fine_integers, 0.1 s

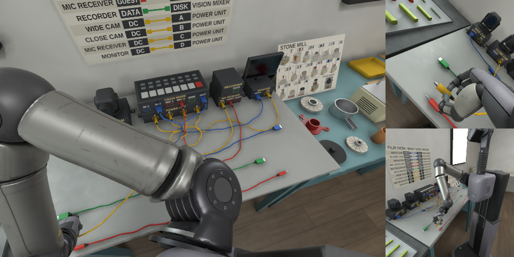R 412 -39 46, 7 25 -96, 57 -81 -17, 2, tips 15 28 91, 15 47 92, 6 38 52, -8 35 47. Base. Head -77 53. Camera 67 -73 630, 13 -58 -80, -97 -22 0
41201,-3864,4554,-27812,-8555,-2110,202,1528,2765,9064,1543,4674,9235,564,3781,5194,-802,3460,4721,0,0,0,-13439,9266

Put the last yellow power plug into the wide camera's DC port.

37762,-5841,5707,-29498,-5557,-2784,0,1628,4365,8062,1891,3073,8034,565,3779,5186,-900,3540,4649,20,0,0,-13413,9268
